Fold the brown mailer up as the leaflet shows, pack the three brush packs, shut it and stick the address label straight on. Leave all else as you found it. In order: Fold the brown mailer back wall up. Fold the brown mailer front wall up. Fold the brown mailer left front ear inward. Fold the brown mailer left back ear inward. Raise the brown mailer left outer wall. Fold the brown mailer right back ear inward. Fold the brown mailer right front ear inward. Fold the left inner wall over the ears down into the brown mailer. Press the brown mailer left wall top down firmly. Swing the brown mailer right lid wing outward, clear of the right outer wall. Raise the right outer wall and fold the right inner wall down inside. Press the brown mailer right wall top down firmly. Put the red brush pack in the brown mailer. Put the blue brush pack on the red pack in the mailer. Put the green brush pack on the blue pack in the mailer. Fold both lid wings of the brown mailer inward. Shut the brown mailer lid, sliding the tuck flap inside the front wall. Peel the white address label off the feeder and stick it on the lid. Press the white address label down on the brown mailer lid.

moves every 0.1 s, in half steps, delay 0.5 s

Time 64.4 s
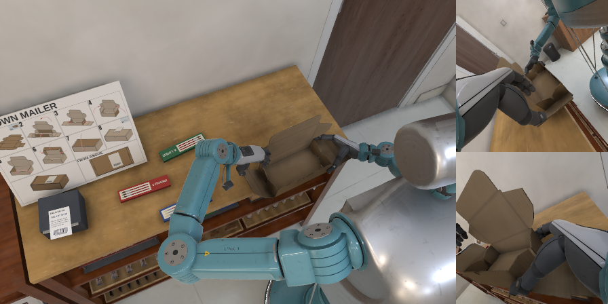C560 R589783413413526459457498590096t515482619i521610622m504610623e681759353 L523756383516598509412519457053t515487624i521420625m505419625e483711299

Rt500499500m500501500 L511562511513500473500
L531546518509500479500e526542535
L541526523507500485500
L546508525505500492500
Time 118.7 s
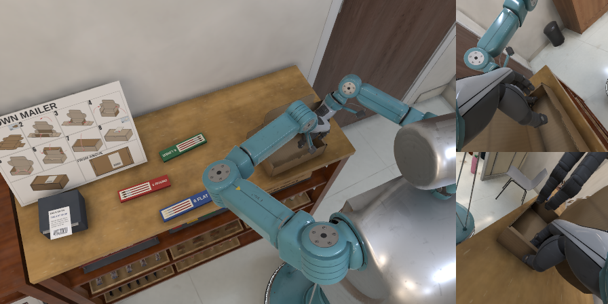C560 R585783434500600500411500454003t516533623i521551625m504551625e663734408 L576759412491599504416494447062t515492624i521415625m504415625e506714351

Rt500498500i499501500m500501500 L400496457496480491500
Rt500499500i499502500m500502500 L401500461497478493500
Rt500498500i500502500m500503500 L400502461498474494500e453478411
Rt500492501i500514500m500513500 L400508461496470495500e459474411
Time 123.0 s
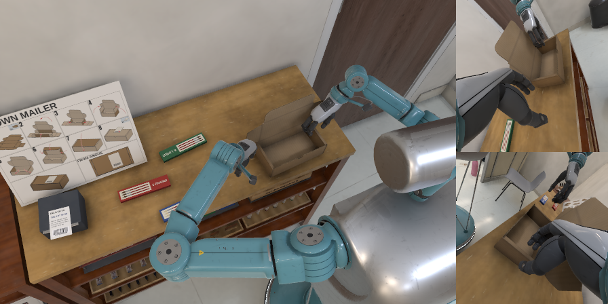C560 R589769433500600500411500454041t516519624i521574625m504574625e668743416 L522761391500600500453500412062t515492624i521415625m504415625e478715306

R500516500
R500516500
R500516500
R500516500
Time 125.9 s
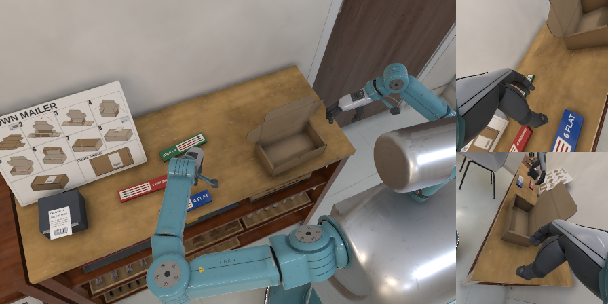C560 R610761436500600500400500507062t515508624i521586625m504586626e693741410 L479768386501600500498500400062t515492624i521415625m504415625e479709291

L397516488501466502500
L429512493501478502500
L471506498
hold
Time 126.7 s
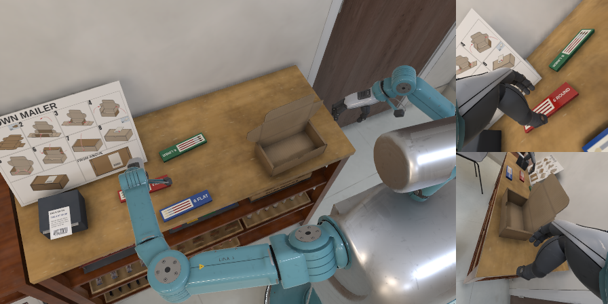C560 R611761437500600500401500513062t515508624i521586625m504586626e695741409 L441774381501600500538500407062t515492624i521415625m504415625e479713295

L505542502
L503536501
L501532502
L500520500
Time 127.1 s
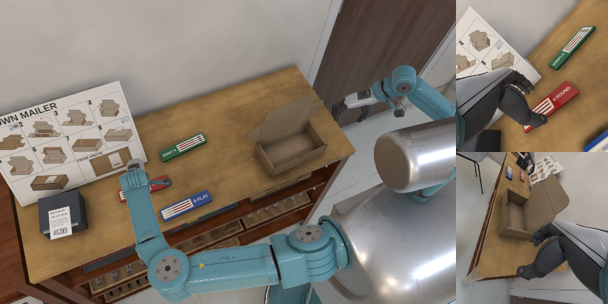C560 R611761437500600500401500513062t515508624i521586625m504586626e695741409 L442778382500600500538500408062t515492624i521415625m504415625e479713296

hold
hold
hold
hold
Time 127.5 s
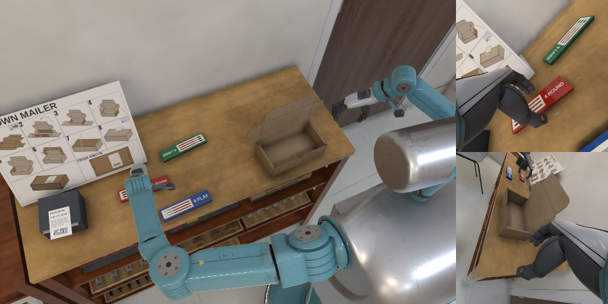C560 R611761437500600500401500513062t515508624i521586625m504586626e695741409 L442786382500600500539500408062t515492624i521415625m504415625e479716297

Lt500496500i500505500m500505500
hold
L500502500t500496500i500505500m500505500
Lt500496500i500505500m500505500
Lt500496500i500505500m500505500
Lt500496500i500505500m500505500
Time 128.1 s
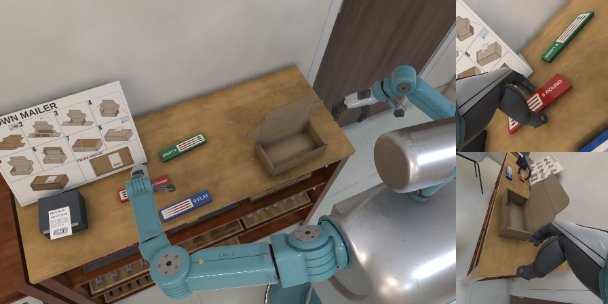C560 R611761437500600500401500513062t515508624i521586625m504586626e695741409 L442787382500600500539500408062t515492624i521415625m504415625e479717298

Lt500496500i500505500m500505500
Lt500496500i500505500m500505500
L500500500t500496500i500505500m500505500
Lt500496500i500505500m500505500
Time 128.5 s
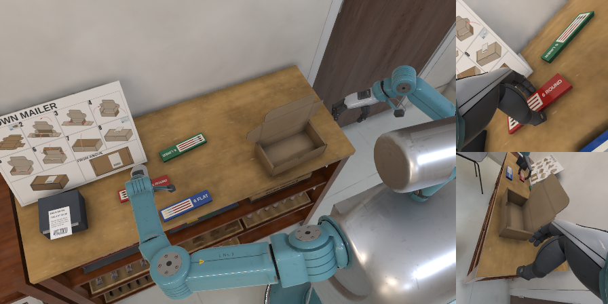C560 R611761437500600500401500513062t515508624i521586625m504586626e695741409 L442787382500600500539500408049t515486624i521422625m504422625e479717298

Lt500501500i500505500m500499500
Lt500495499i500503499m500501499
Lt501486498i500506499m500503499
Lt502478495i500510497m500506498
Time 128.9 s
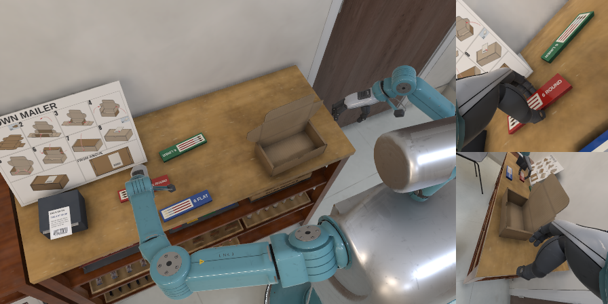C560 R611761437500600500401500513062t515508624i521586625m504586626e695741409 L442787382500600500539500408040t515483625i521427625m504428625e479717298

Li499512497m500506498
L500502500t502480495i499514496m500508498
Lt501481496i499514497
L500502500
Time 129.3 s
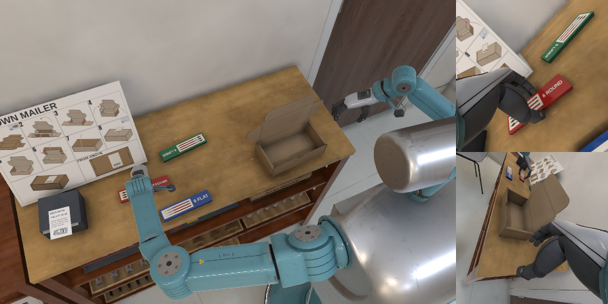C560 R611761437500600500401500513062t515508624i521586625m504586626e695741409 L442787382500600500539500408039t515482624i521429625m504428625e479717298

L500504500t501480496
hold
hold
hold
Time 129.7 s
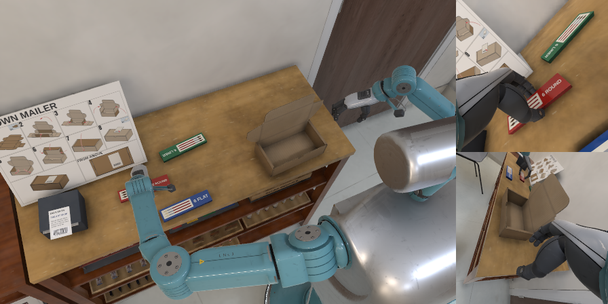C560 R611761437500600500401500513062t515508624i521586625m504586626e695741409 L442788382500600500539500408036t515480624i521429625m504429625e479717298

L506476500
L520452501
L550448507
L583466509
L602478510
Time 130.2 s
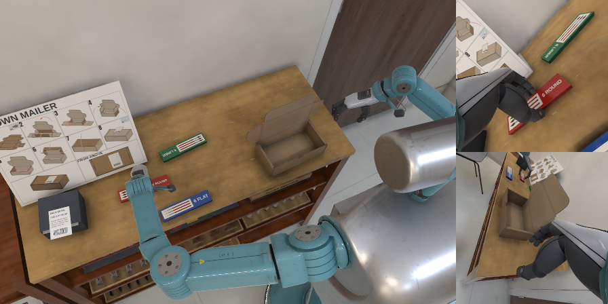C560 R611761437500600500401500513062t515508624i521586625m504586626e695741409 L442788382500600500539500408036t515481624i521430625m504429625e479717298

L611482509
L613484510
L614484512
L614484512
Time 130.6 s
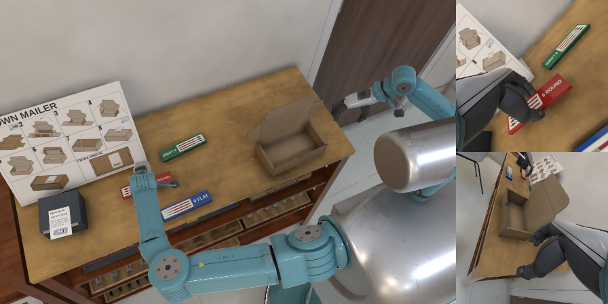C560 R611761437500600500401500513062t515508624i521586625m504586626e695741409 L450779383500600500539500408036t515481624i521430625m504429625e479713293

L614484512e498514529
L614484512
L612484513
L611484511
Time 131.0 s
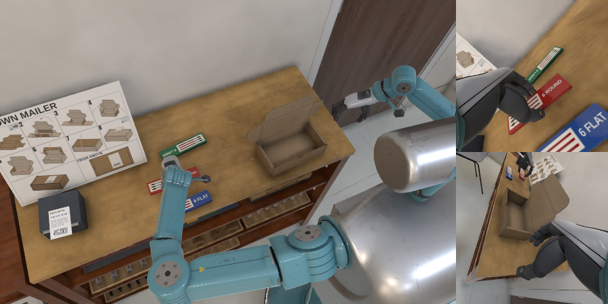C560 R611761437500600500401500513062t515508624i521586625m504586626e695741409 L474775385500600500539500408036t515481624i521430625m504429625e479712292

L612484513
L610486520
L608488525498498501500e529546603
L605490533e539542614
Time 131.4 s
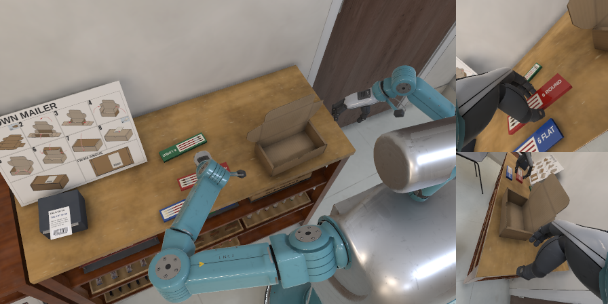C560 R611761437500600500401500513062t515508624i521586625m504586626e695741409 L498772388500600500539500408036t515481624i521430625m504429625e479717299

L604492542500498500500e551540616
L600494549500496500500e563536615
L597496557500494500500e574526611
L594498562500494500500e582518602
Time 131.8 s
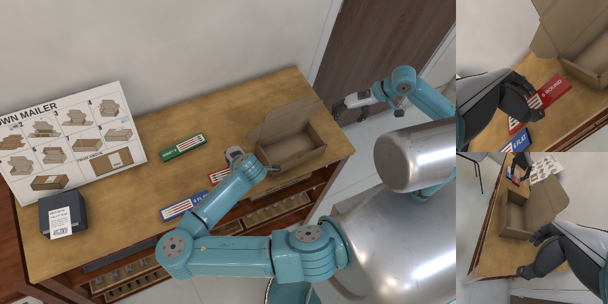C560 R611761437500600500401500513062t515508624i521586625m504586626e695741409 L522769392500600500539500408036t515481624i521430625m504429625e483727318

L591502564500496500500e583512588
L577512556500496500500e573510568
L560524546
L534542532502498499500
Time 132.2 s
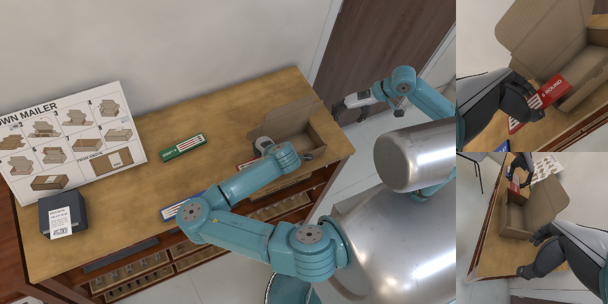C560 R611761437500600500401500513062t515508624i521586625m504586626e695741409 L544767401500600500542500409036t515481624i521430625m504429625e496734342

L514558520
L502562512
L498558507
L497548503
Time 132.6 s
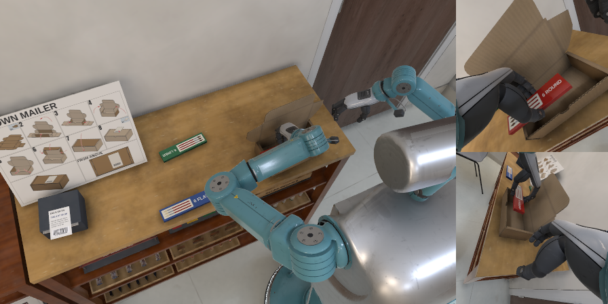C560 R611761437500600500401500513062t515508624i521586625m504586626e695741409 L562769414500600499545499411036t515481624i521430625m504429625e512737358

L498538501t500480496m501507498e501508491
L499522498
hold
hold
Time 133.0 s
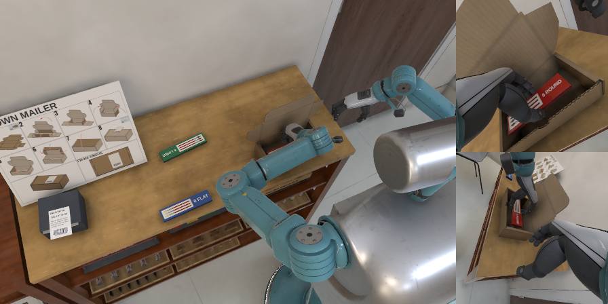C560 R611761437500600500401500513062t515508624i521586625m504586626e695741409 L565781419500600500546500411036t515481624i521430625m504429625e515742356

hold
Lt501484497i500509498m500505499
Lt500495499i500503499m500502499
Lt500501500i500499500m500499500
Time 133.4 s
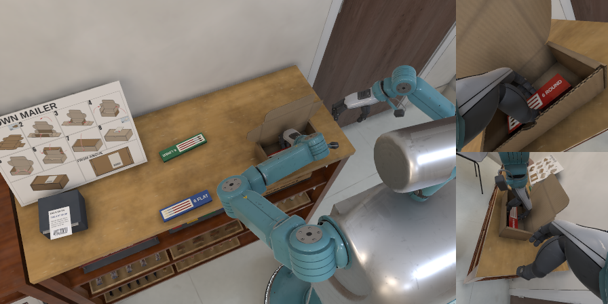C560 R611761437500600500401500513062t515508624i521586625m504586626e695741409 L565787419500600500546500411036t514481624i521430625m504429625e515743355

Lt500501500i500499500m500499500
Lt500502500i500498500m500498500
Li500498500m500498500
Li500498500m500498500
Lt500501500i500498500m500498500
L500500500i500498500m500498500
L500494500i500498500
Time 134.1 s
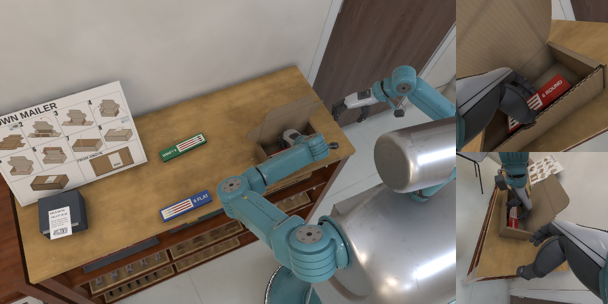C560 R611761437500600500401500513062t515508624i521586625m504586626e695741409 L565787419500600500545500411041t514483624i521428625m504427625e515743355

L500484500t500502500m500498500
L501470502t500499500m500499500
L501462502t500499500i500501500
L500454500m500501500
L500444500
L501436497i500499500
L502438495t501499500i500498500m500499500e497470520
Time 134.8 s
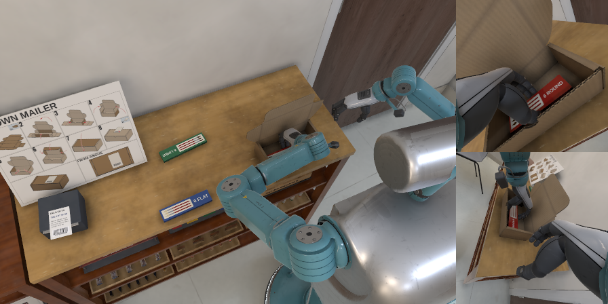C560 R611761437500600500401500513062t515508624i521586625m504586626e695741409 L565784419500600500545500411044t514484624i521426625m504425625e515742356

L500462496m500499500
L500486500t501498500
hold
L500500500
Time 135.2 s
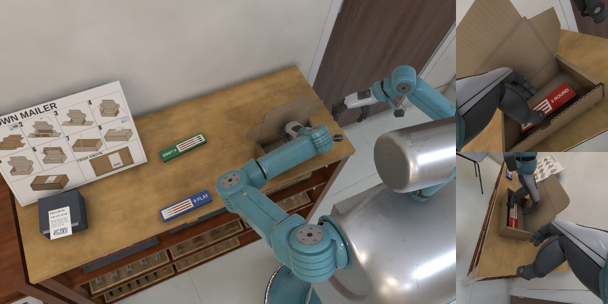C560 R611761437500600500401500513062t515508624i521586625m504586626e695741409 L565774419500600500545500411042t514483624i521427625m504426625e515739358

L501500497t500503500i500497500m500496500
L505496490t500509500i500491500m500491500
L502494478t500510500i500490500m500490500
L465498464i500493500
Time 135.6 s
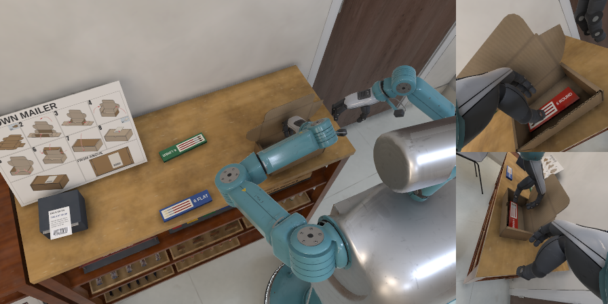C560 R611761437500600500401500513062t515508624i521586625m504586626e695741409 L565767418500600500545500411042t515482624i521425625m504425625e514735360

L419506452m500497500
L397510443
L395510444e412488405
L396512446e420478398
L396510446e427470389
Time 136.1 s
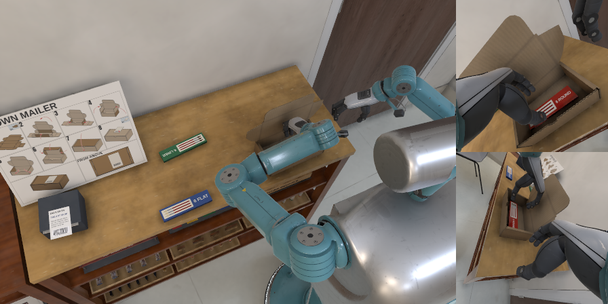C560 R611761437500600500401500513062t515508624i521586625m504586626e695741409 L565766415500600500545500411059t515490624i521416625m504416625e511736358

L395510444e436464383
L395510444e447456379
L396510446e460448378
L396510446e472438382
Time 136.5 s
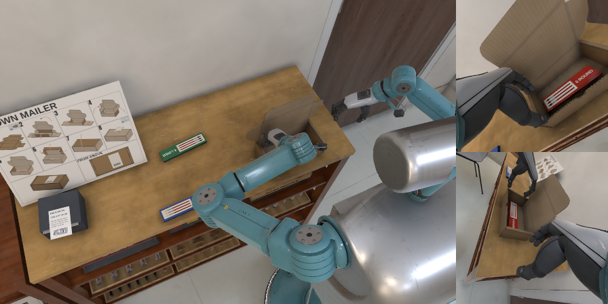C560 R611761437500600500401500513062t515508624i521586625m504586626e695741409 L543768403500600500545500411062t515492624i521415625m504415625e493734337

L397510443
L395510444
L396510446
L396510446
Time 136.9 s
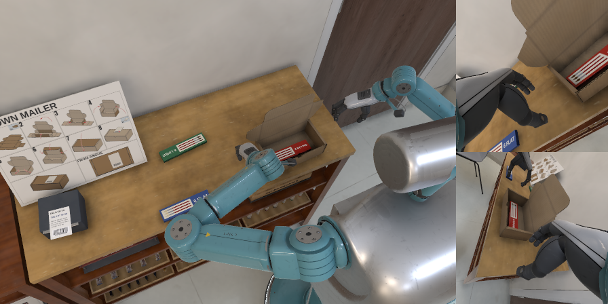C560 R611761437500600500401500513062t515508624i521586625m504586626e695741409 L521770391500600500545500411062t515492624i521415625m504415625e481725311

L396510446
L403508447
L438504468
L479502489
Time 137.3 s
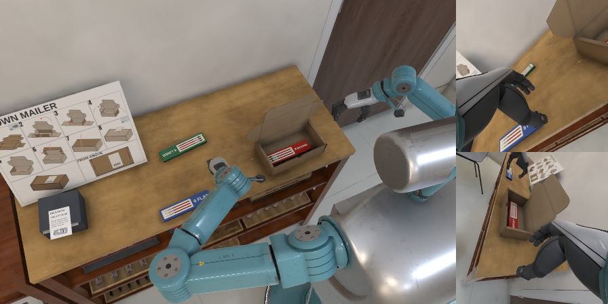C560 R611761437500600500401500513062t515508624i521586625m504586626e695741409 L498772379500600500545500411062t515492624i521415625m504415625e479710288

hold
hold
hold
hold
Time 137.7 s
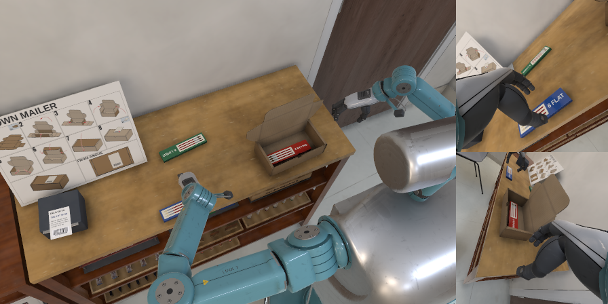C560 R611761437500600500401500513062t515508624i521586625m504586626e695741409 L477774367500600500545500411062t515492624i521415625m504415625e482699277

L500520500
L498540501
L498548501
L499542498
L500536500
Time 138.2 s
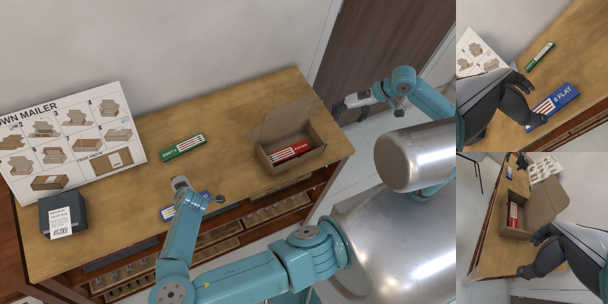C560 R611761437500600500401500513062t515508624i521586625m504586626e695741409 L477774367500600500545500411062t515492624i521415625m504415625e482699277

L500530500
L500518500
hold
hold
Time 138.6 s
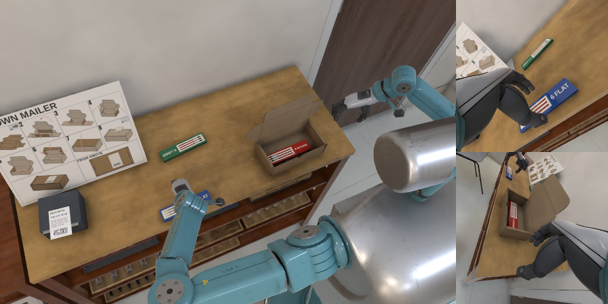C560 R611761437500600500401500513062t515508624i521586625m504586626e695741409 L476782367500600500545500411062t515492624i521415625m504415625e481703280

hold
hold
L500500500t500494500i500506500m500505500
hold
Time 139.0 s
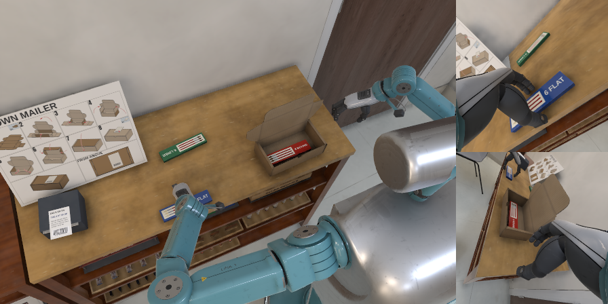C560 R611761437500600500401500513062t515508624i521586625m504586626e695741409 L476787367500600500545500411062t515492624i521415625m504415625e481705281

L500502500t500494500m500505500
Lt500496500i500505500m500505500
Lt500496500i500505500m500505500
Lt500496500i500505500m500505500
Lt500496500i500505500m500505500
Lt500496500i500505500m500505500
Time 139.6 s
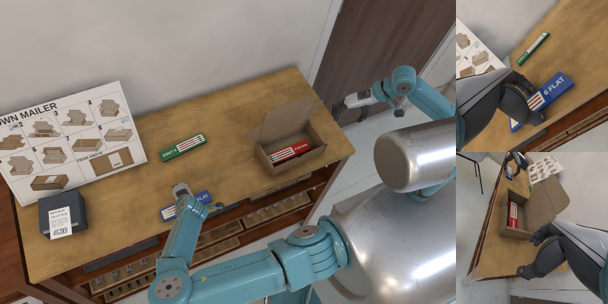C560 R611761437500600500401500513062t515508624i521586625m504586626e695741409 L476787367500600500545500411052t515487624i521420625m504419625e481705281

Lt500496500i500505500m500505500
Lt500501500i500499500m500502500
Lt500493499i500504499
Lt501485497i500508498m500503498
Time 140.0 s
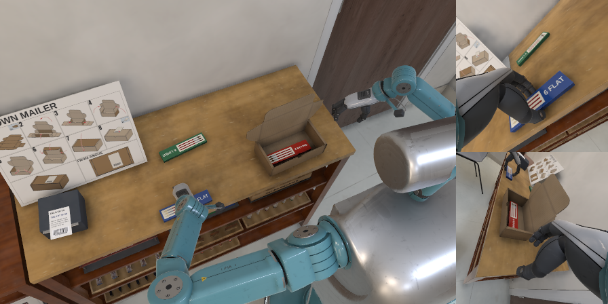C560 R611761437500600500401500513062t515508624i521586625m504586626e695741409 L476788367500600500545500411043t515483624i521425625m504424625e481705281

Lt501479495i500512497m500505498
Lm500506498
Li499513497m500508498
hold
L500502500
Lt502481496
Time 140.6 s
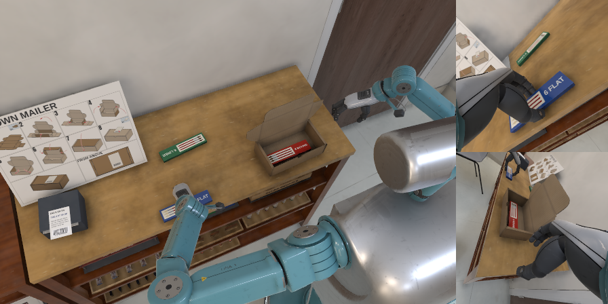C560 R611761437500600500401500513062t515508624i521586625m504586626e695741409 L476788367500600500545500411037t515480624i521428625m504427625e481705281

hold
L500504500
hold
hold
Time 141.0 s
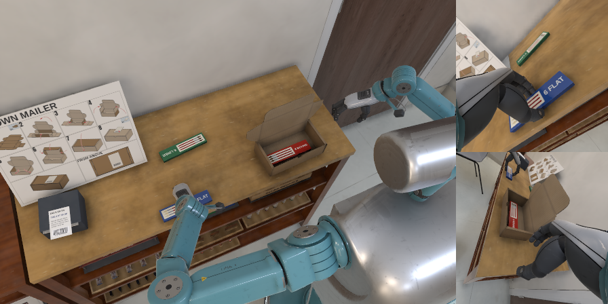C560 R611761437500600500401500513062t515508624i521586625m504586626e695741409 L476788367500600500545500411036t515480624i521429625m504428625e481705281

L505474502
L516448509
L544444526
L576458542
L593468552
L599470556
L599472556e494556584
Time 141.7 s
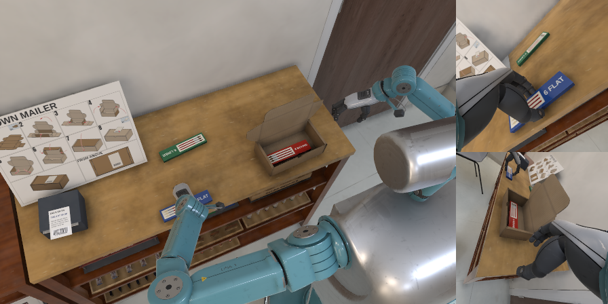C560 R611761437500600500401500513062t515508624i521586625m504586626e695741409 L477784367500600500546500411036t515480624i521429625m504428625e481703280

L601474556
L601476556
L601480556
L601482556
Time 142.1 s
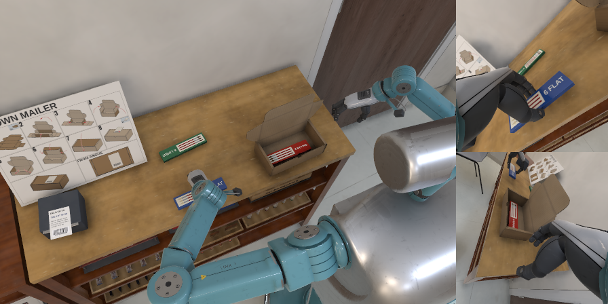C560 R611761437500600500401500513062t515508624i521586625m504586626e695741409 L493775377500600500545500411036t515480624i521429625m504428625e480712289

L601488556e543542623
L601492558e553534621
L603494557e564530617
L603496557e573524607
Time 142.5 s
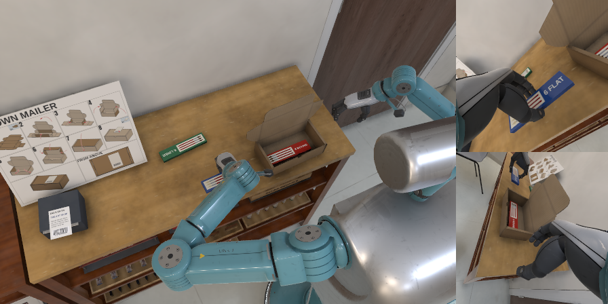C560 R611761437500600500401500513062t515508624i521586625m504586626e695741409 L515770389500600500546500411036t515480624i521429625m504428625e481725312

L603498557e580516598
L598502555e582512584
L588510550e577510567
L563528540e556512541
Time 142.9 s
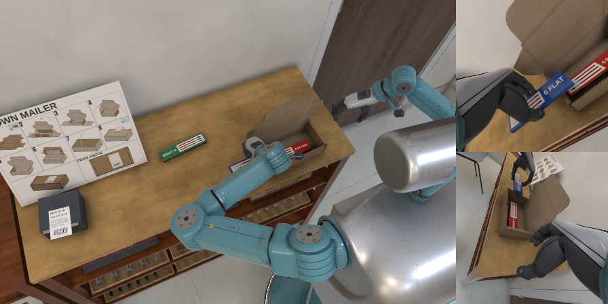C560 R611761437500600500401500513062t515508624i521586625m504586626e695741409 L537767401500600500546500411036t515480624i521429625m504428625e492733338

L534546528
L513556517
L502556510
L497550503
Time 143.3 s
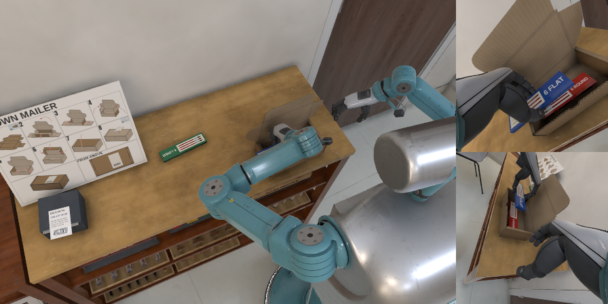C560 R611761437500600500401500513062t515508624i521586625m504586626e695741409 L558768413500600499546500411036t515480624i521429625m504428625e510736356

L496540501
L498522501
hold
hold
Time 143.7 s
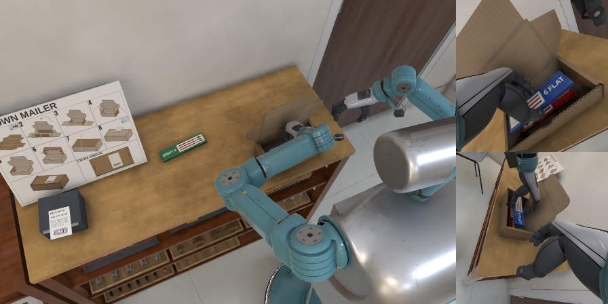C560 R611761437500600500401500513062t515508624i521586625m504586626e695741409 L565776419500600499546500411036t515480624i521429625m504428625e514739358

Lt500485497i500509498m500505499
Lt500495500i500503500m500502500
Lt500501500i500499500m500499500
Lt500501500i500499500m500499500
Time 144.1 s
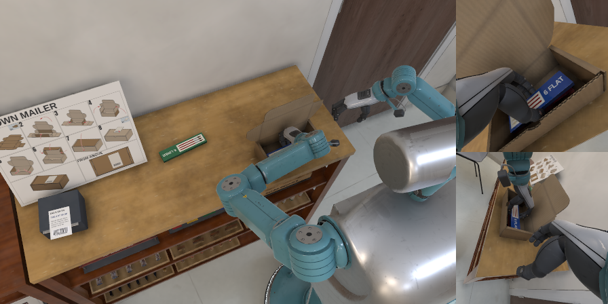C560 R611761437500600500401500513062t515508624i521586625m504586626e695741409 L564784419500600500545500411036t515480624i521429625m504428625e515742356

Lt500501500i500499500m500498500
L500502500
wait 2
L500498500
L500490500m500500499
L500476500
L500460500
L501448497t500499500e495474515
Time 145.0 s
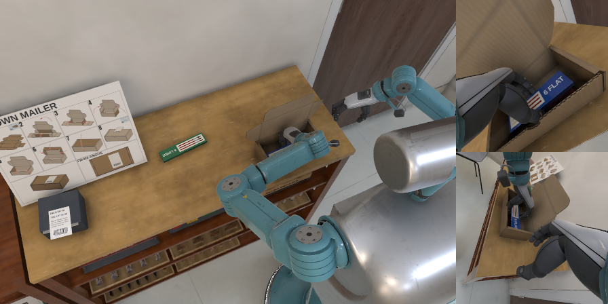C560 R611761437500600500401500513062t515508624i521586625m504586626e695741409 L564784419500600500545500411041t515483624i521427625m504426625e515742356

L506436487
L509432479i500499500m500499501
L509456484
L504484494
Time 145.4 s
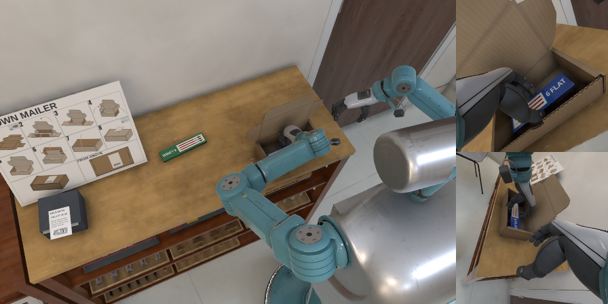C560 R611761437500600500401500513062t515508624i521586625m504586626e695741409 L564781419500600500545500411041t515482624i521427625m504427624e515742356

Li500499500
hold
L494500496t500502500i500497500m500497500
L460502475t500508500i500492500m500491500
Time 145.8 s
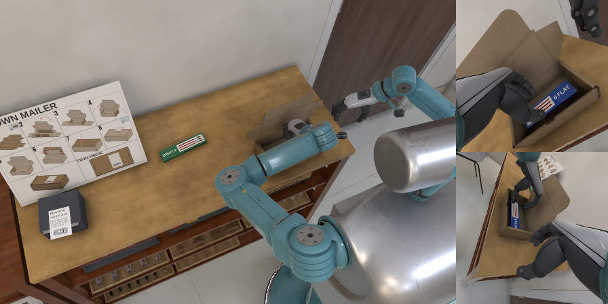C560 R611761437500600500401500513062t515508624i521586625m504586626e695741409 L566767416500600500545500411041t515482624i521426625m504426625e514736360

L424502452t500510500i500490500m500490500
L406502439e414492421
L404500440e416484414
L405502448e425480409
